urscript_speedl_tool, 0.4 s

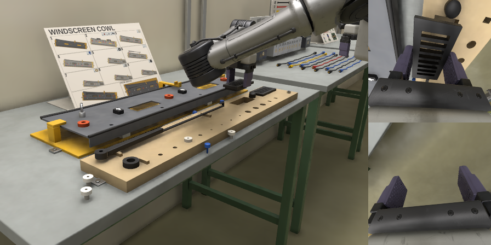R 660 190 1344, 0 100 0, 93 0 38, 94. L 197 276 1186, -1 100 1, 78 2 -62, 56. Base. Camera 344, 1 34 94, 100 -2 0

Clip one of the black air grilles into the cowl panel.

speedl(in_tool([0.000, 0.000, 0.000, 0.00, 0.00, 0.00]), a=5) # right
rq_move(0) # right
speedl(in_tool([0.025, -0.202, -0.019, 0.16, 0.05, -0.01]), a=5) # left
rq_move(131) # left
set_base([0.000, 0.000, 0.000])
